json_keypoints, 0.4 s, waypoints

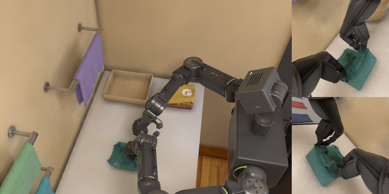R 497 -91 922, -16 4 -99, 94 32 -14, 0, tips 13 31 105, 18 44 106, 1 43 106, -11 38 102, -23 40 91. L 504 2 922, -17 -3 -99, -92 36 15, 0, tips 14 -31 105, 18 -43 106, 7 -43 105, -11 -38 102, -23 -40 92. Base. Camera 322 707 2121, 13 -65 -75, -98 -19 0
{"right": {"points": [516.5, -95.2, 1040.4, 487.2, -94.1, 923.6, 506.3, -87.5, 920.6], "thumb": [13.2, 30.6, 105.0], "index": [17.9, 43.8, 106.0], "middle": [0.9, 43.4, 105.8], "ring": [-11.0, 37.7, 101.7], "little": [-23.4, 40.1, 91.2]}, "left": {"points": [524.3, 5.7, 1040.5, 495.0, 5.8, 923.7, 513.4, -1.5, 920.8], "thumb": [13.7, -30.6, 104.5], "index": [17.9, -43.0, 105.7], "middle": [7.2, -43.0, 105.4], "ring": [-10.5, -37.8, 102.4], "little": [-23.3, -39.5, 92.1]}, "base": [0.0, 0.0, 0.000]}

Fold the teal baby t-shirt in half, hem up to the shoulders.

{"right": {"points": [568.2, -95.1, 1023.4, 534.5, -95.6, 907.8, 553.1, -89.3, 904.1], "thumb": [17.3, 66.4, 85.1], "index": [15.4, 21.7, 95.0], "middle": [3.8, 32.8, 100.2], "little": [-23.4, 40.6, 91.7]}, "left": {"points": [576.5, 2.3, 1022.8, 542.0, 4.7, 907.4, 560.3, -2.5, 903.6], "thumb": [17.1, -64.1, 86.0], "index": [15.9, -24.0, 96.5], "middle": [4.6, -33.4, 100.3], "ring": [-10.5, -38.4, 102.3], "little": [-23.2, -39.5, 92.1]}, "base": [-0.2, 0.0, 0.000]}
